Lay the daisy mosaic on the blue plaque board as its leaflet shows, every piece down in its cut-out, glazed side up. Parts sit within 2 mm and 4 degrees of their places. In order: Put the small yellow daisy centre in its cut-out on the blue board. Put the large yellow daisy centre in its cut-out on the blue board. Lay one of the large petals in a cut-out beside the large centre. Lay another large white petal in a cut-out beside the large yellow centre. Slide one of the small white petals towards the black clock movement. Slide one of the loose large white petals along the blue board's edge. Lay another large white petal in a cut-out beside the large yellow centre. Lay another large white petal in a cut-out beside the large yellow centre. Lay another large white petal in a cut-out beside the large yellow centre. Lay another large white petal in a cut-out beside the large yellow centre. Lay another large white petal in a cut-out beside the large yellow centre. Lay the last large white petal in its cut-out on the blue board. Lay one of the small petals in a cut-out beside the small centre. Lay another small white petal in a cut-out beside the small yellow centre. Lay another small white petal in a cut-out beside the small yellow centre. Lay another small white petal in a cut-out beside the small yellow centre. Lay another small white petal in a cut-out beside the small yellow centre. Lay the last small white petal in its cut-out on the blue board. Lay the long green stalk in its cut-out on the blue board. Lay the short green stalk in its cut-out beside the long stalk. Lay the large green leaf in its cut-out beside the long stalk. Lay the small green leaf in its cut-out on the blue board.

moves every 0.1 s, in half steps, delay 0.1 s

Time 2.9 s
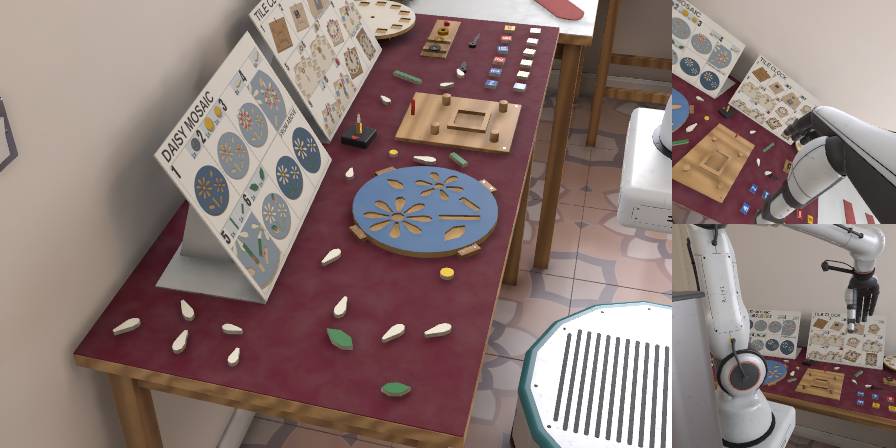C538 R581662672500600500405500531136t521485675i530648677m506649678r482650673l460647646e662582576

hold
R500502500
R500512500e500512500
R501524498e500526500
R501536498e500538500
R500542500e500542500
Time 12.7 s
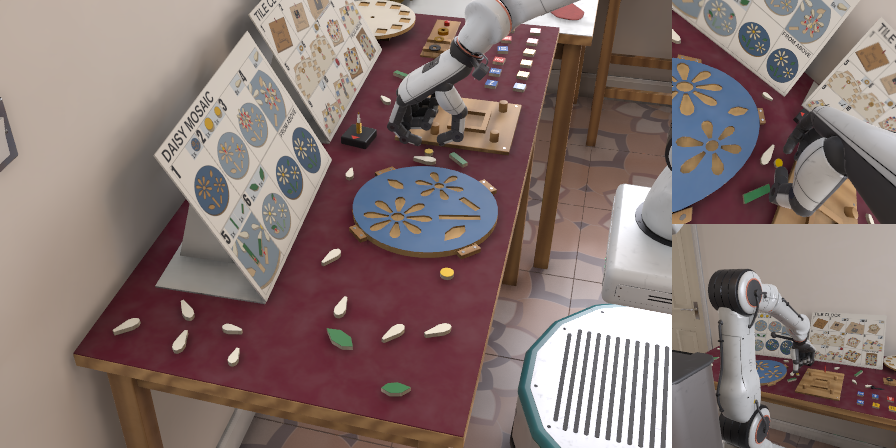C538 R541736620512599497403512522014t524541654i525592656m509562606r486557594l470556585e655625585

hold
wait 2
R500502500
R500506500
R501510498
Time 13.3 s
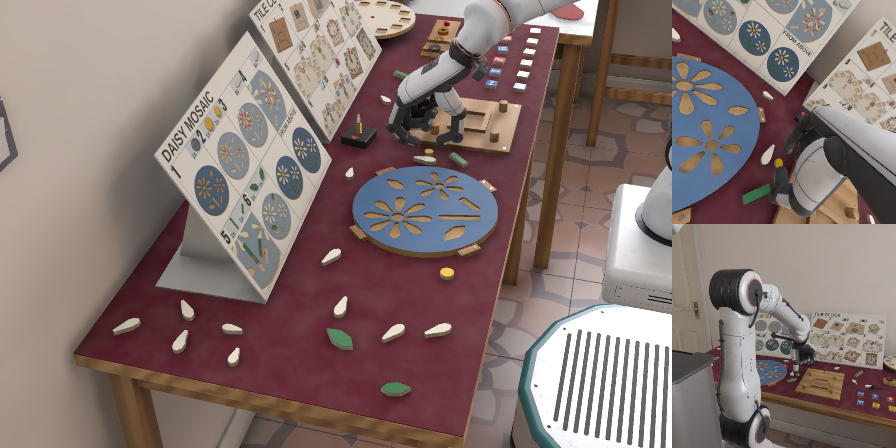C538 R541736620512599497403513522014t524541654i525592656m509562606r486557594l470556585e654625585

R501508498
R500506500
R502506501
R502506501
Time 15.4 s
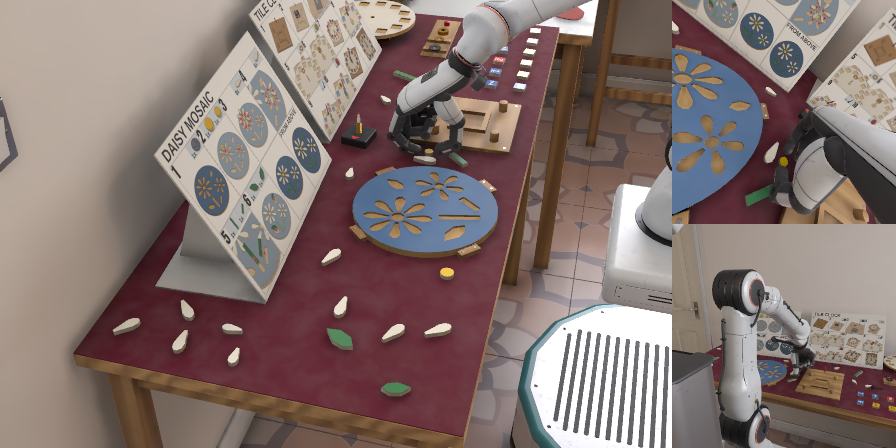C538 R541741620512599497403512522011t524544654i525590657m509562606r486557594l470556585e652626586

Rt500502500i501495500
Ri501495500
Rt500502500i500495500
Rt500503500i500495500
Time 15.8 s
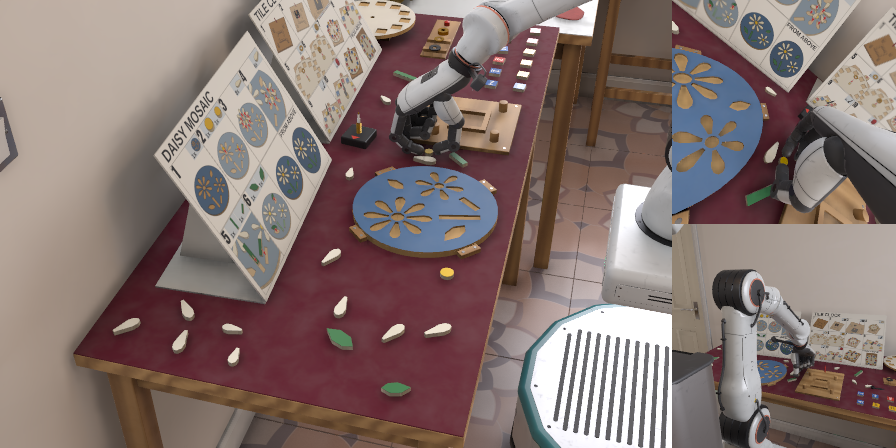C538 R541741620512599497403513522004t524547654i526584657m509562606r486557594l470556585e652626586

Rt500504500i500495500
Rt500504500i501494499
Rt500501499i500498498m500500499r500500499l501500499
Rm500500496r500501496l501501497
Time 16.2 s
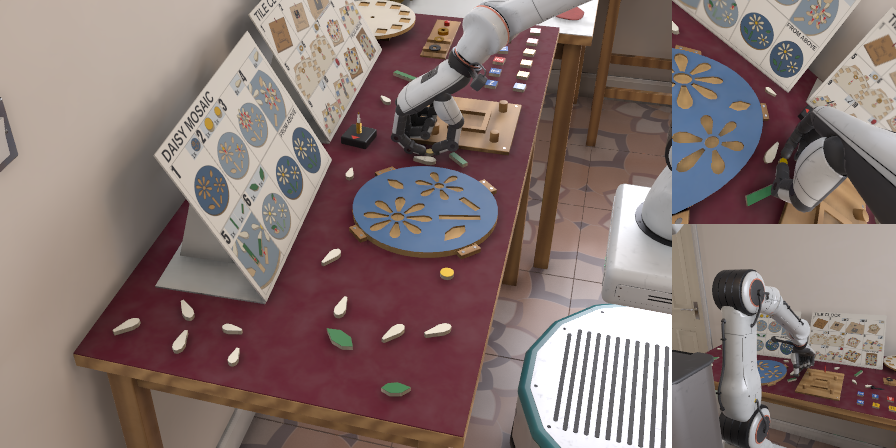C538 R541741620512599497403513522001t524549655i526581658m509562606r486557594l470556585e652626586

Rm500499495r500500496l501500496
Rm500500495r500500496l500500496
R503498499m500500496r500501496l500501497
R501486498
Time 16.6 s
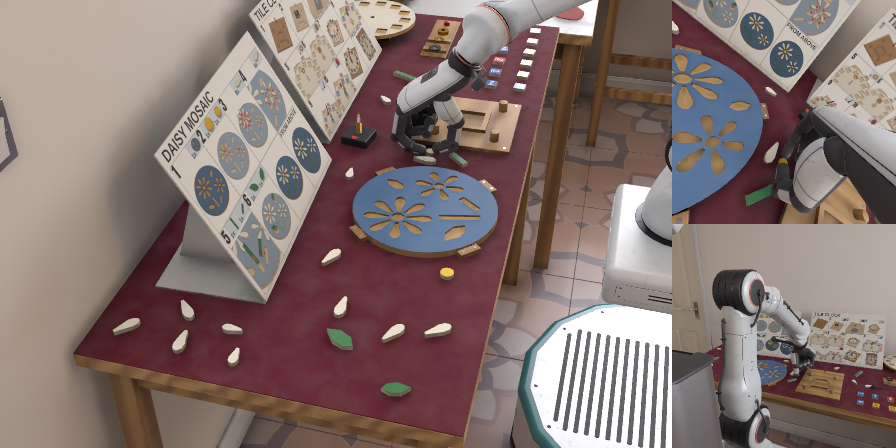C538 R541741620512599497403513522001t524548654i526580656m509561601r486557590l470556581e652626586

R501470496501500498500t501503499i501498499m500501498l500501498
R501458477502492501500
R505454453499484504500
R507464428500474507500
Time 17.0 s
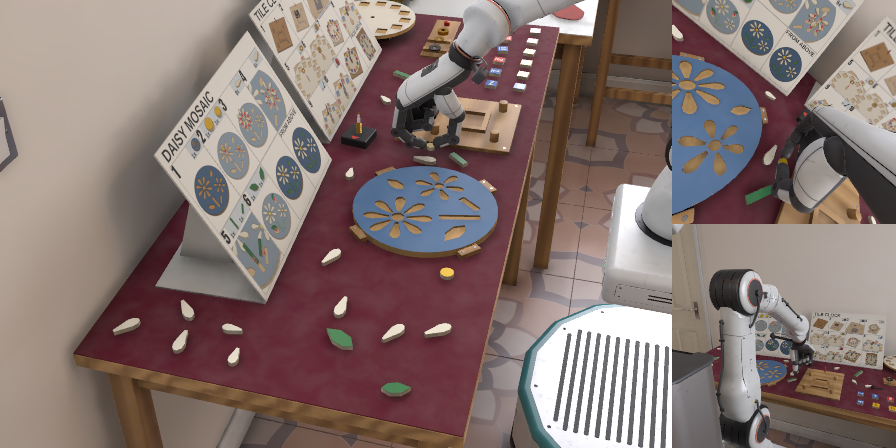C538 R541736618512599498403512520002t524548654i526580656m509562598r486558587l469557578e655625585

R506482412501468510500
R505498410499466509500
R507504418497468508500
R507510432497474508500
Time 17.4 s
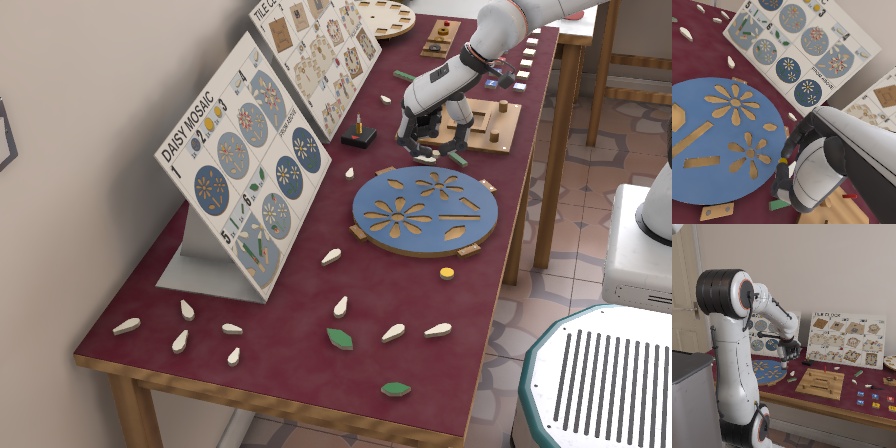C538 R542731601506600501400506499002t525549654i527580656m509562598r486558587l469557578e664626582

R504514447496480507500
R502520468495488504500
R501518488496494502500
R502512497
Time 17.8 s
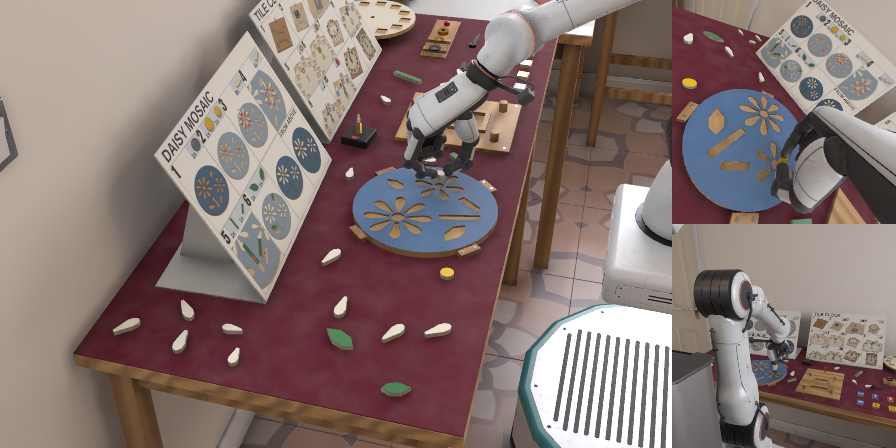C538 R543734589501600501401502483002t525549654i527580656m509562598r486558587l469557578e666626582

hold
hold
hold
hold
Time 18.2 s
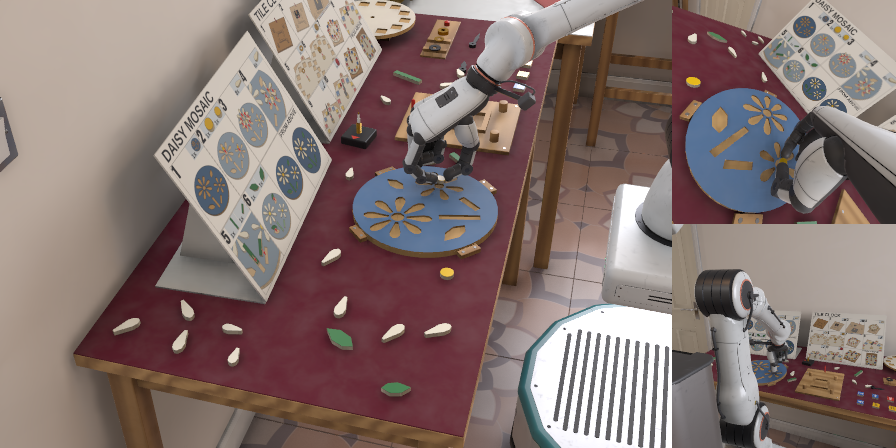C538 R543735589501600500402501482002t525549654i527580656m509562598r486558587l469557578e665626582

hold
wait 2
R499502502502506489500
R497502501504510483500
R497502501503508488500
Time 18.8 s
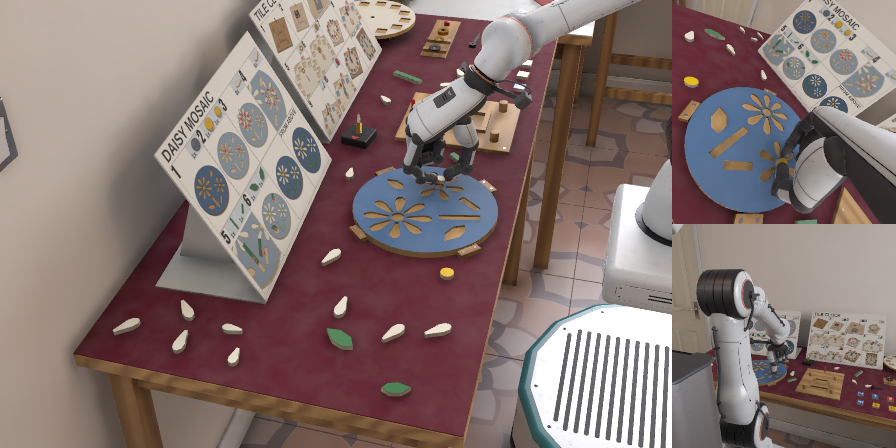C538 R543736589506600501401506485002t525549654i527580656m509562598r486558587l469557578e664626583

hold
hold
hold
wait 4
R499502502501500498500
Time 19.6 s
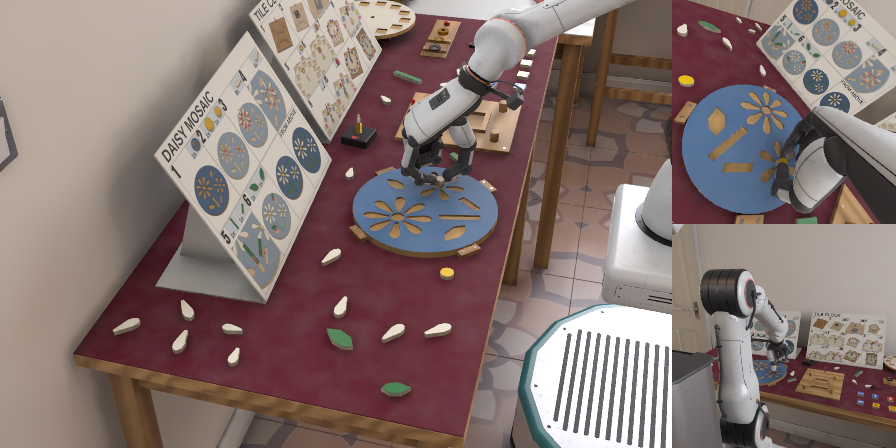C538 R543736589509600502401510488002t525549654i527580656m509562598r486558587l469557578e662625583

R499506502501502498500
R500508500
R502506501
R502504501
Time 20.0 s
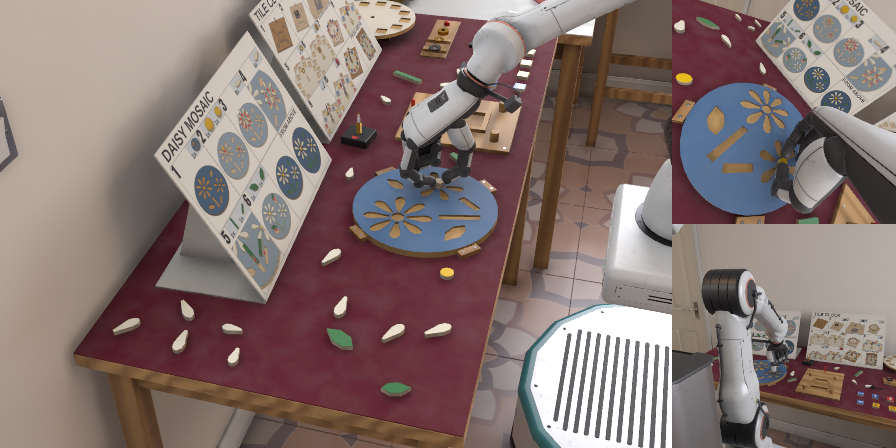C538 R543737589510599502401510489002t525549654i527580656m509562598r486558587l469557578e661625583

hold
R503502499
R504502501
hold
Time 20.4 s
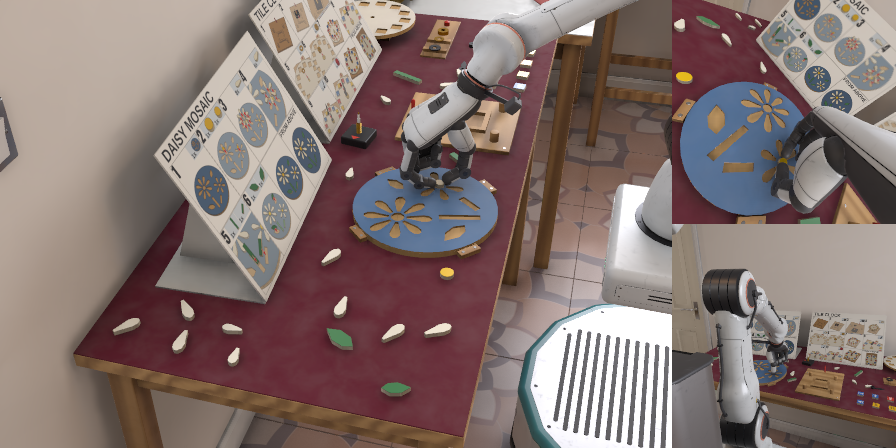C538 R543738589510599502401510489002t525549654i527580656m509562598r486558587l469557578e660625583

R502500501
hold
hold
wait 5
R499502502
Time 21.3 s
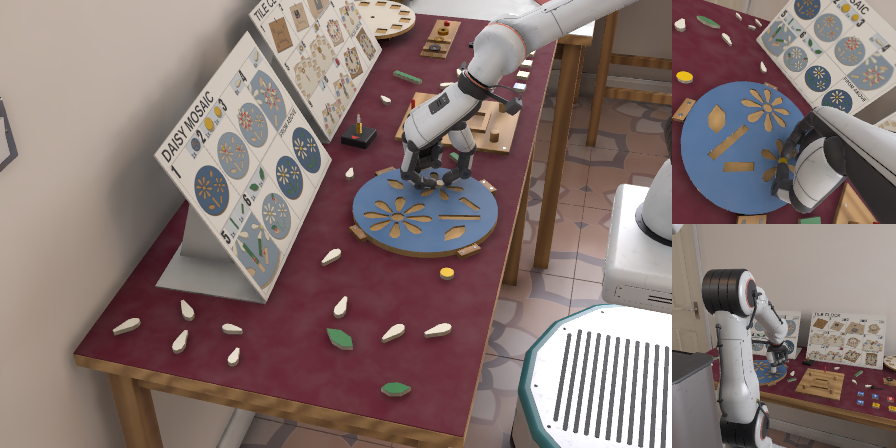C538 R543738589510599502401510489001t525549654i527581656m509562598r486558587l469557578e660625583

hold
hold
R502500501i499499501m500500499r500500499
hold
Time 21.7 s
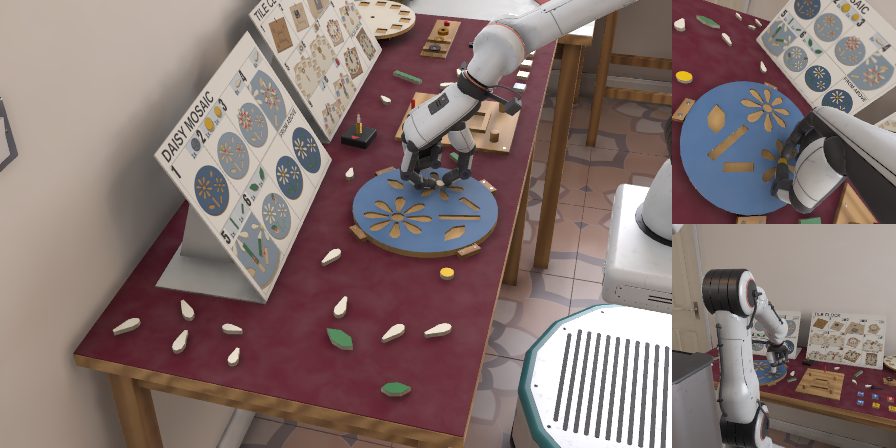C538 R543738589510599502401510488002t525548655i527580656m509562598r486558587l469557578e660625583

Rt500502499
R502502501498498499500t500501500i501500500m500500501r500500501
Rt500499500i501501499m500500501
R502502501500500500500t500498500i500502499
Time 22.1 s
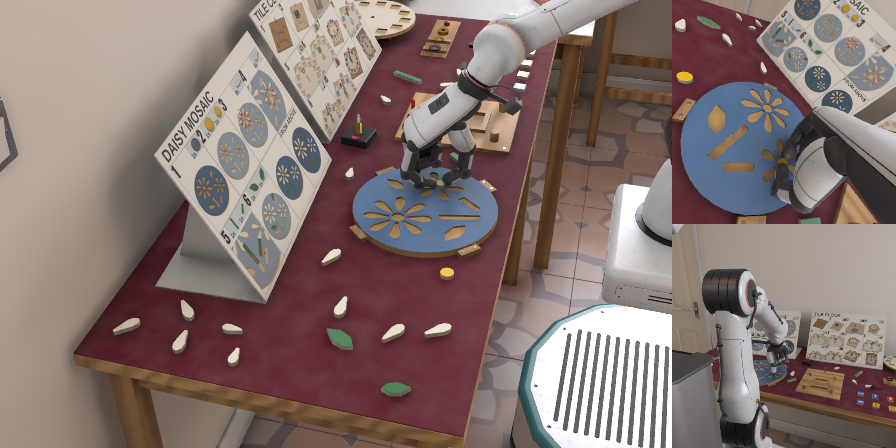C538 R543738589510599502401510488002t525548655i526580657m509562597r486558586l469557578e660625583

R502498501t500497500i500503500
R502488501500502500500t500497500i499503501
R500478500t500495500i499508501m500500501r500500501l500500501
R500472500t499491500i498512500m500500504r500500503l501499503
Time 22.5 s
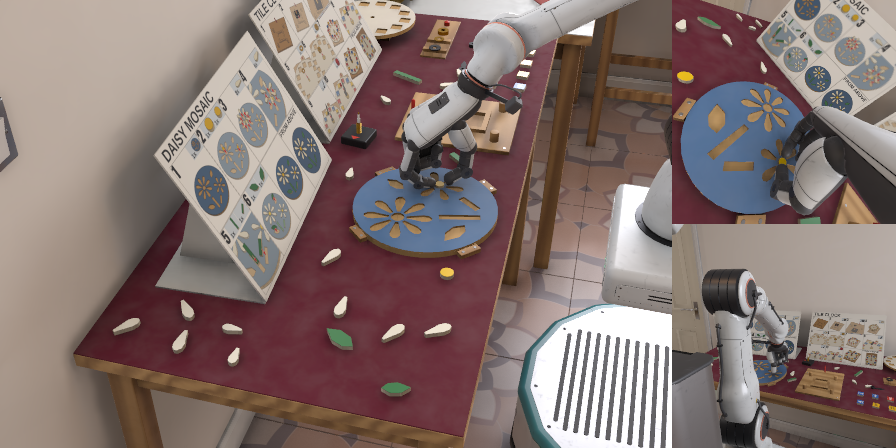C538 R543738589510599502401510488006t525545655i526583656m509562598r486558587l469557578e661625583

R501470496t500494500m500500503l501498504
R501472474500498500500i499506500m500500506r500500503l501498504
R499476448r499500503l500500503
R497482426499496497500l500500502
